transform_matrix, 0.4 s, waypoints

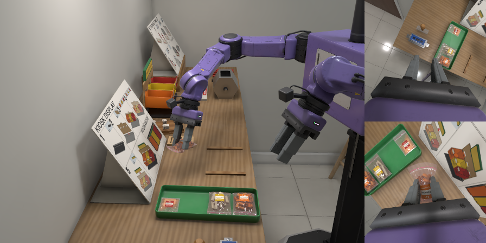R 619 -87 123, 32 28 -91, 66 -75 1, 28. L 469 289 273, 50 -4 -87, -9 -100 0, 32. Base. Camera 880 959 725, -22 -87 -43, -96 26 -3
right matrix: 0.674 0.665 0.323 0.619 0.605 -0.747 0.276 -0.087 0.425 0.009 -0.905 0.123; gripper: 0.028
left matrix: 0.863 -0.087 0.499 0.469 -0.077 -0.996 -0.041 0.289 0.500 -0.003 -0.866 0.273; gripper: 0.032
base: 0.000 0.000 0.000

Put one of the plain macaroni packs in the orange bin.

right matrix: 0.821 0.402 0.405 0.597 0.368 -0.916 0.163 -0.245 0.436 0.015 -0.900 0.139
left matrix: 0.862 -0.087 0.499 0.469 -0.077 -0.996 -0.040 0.289 0.500 -0.004 -0.866 0.273
